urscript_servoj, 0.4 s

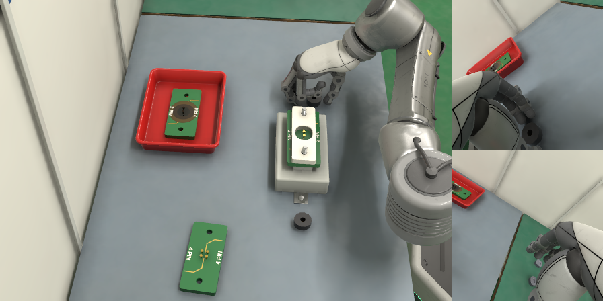R joints 104 63 -61 115 -95 94 -105, 509 -107 224, 0 0 -100, 100 0 0, 104, tips 9 -10 133, 25 112 135, 7 113 135, -11 113 131. L joints 69 56 -66 135 48 -98 98, 573 140 18, 0 0 -100, -99 -15 0, 40, tips 14 -23 134, 25 -79 135, 7 -79 135, -11 -43 71. Torso joints 511. Camera 548 1048 883, 14 -64 -75, -98 -21 0
servoj([1.8134, 1.0987, -1.0686, 2.0037, -1.6610, 1.6448, -1.8365]) # right
rq_move(0) # right
set_thumb([0.009, -0.010, 0.133]) # right
set_index([0.025, 0.112, 0.135]) # right
set_middle([0.007, 0.113, 0.135]) # right
set_ring([-0.011, 0.113, 0.131]) # right
servoj([1.2101, 0.9792, -1.1602, 2.3642, 0.8441, -1.7019, 1.7125]) # left
rq_move(157) # left
set_thumb([0.014, -0.023, 0.134]) # left
set_index([0.025, -0.079, 0.135]) # left
set_middle([0.007, -0.079, 0.135]) # left
set_ring([-0.011, -0.043, 0.071]) # left
set_torso([0.511])

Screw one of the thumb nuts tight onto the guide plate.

servoj([1.2064, 0.9782, -1.1628, 2.3646, 0.8383, -1.7004, 1.7136]) # left
rq_move(174) # left
set_thumb([0.015, -0.028, 0.134]) # left
set_index([0.025, -0.075, 0.135]) # left
set_middle([0.007, -0.074, 0.135]) # left
